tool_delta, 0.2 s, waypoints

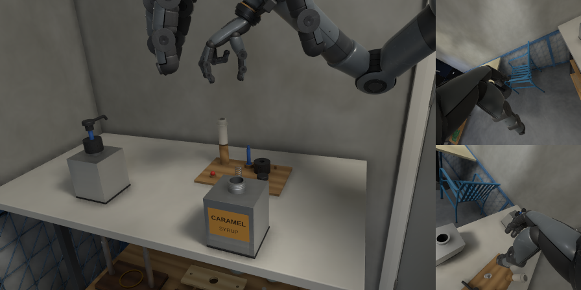R 8 158 806, 0 100 -1, -100 0 0, 54, tips 17 10 124, 27 81 125, 6 81 125, -13 40 67. L 18 31 276, 0 100 0, 99 0 12, 96, tips 17 13 122, 29 -106 123, 6 -107 125, -18 -107 121. Base. Camera 1322, -3 39 92, 100 6 0

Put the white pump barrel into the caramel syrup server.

R451504522500499509491t500505500i500496499m500496499r500500500 L499500500 B500500500
